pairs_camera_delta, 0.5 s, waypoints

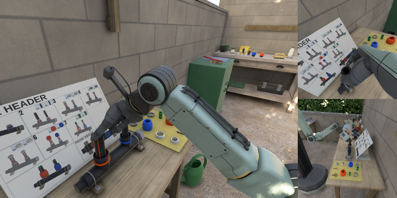R -151 102 472, -70 70 12, 3 -13 99, 24, tips 19 25 149, 20 84 150, 8 52 88, -13 49 77. Base. Camera 475, 2 -90 -43

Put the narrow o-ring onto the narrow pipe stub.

position x=+0 y=+0 z=+0 grip=+5 thumb thumb_x=+0 thumb_y=-2 thumb_z=+0 index index_x=-1 index_y=+6 index_z=+0 middle middle_x=+0 middle_y=+0 middle_z=+2 ring ring_x=+0 ring_y=-1 ring_z=+2 | base forward=+0 left=+0 turn_left=+0.0
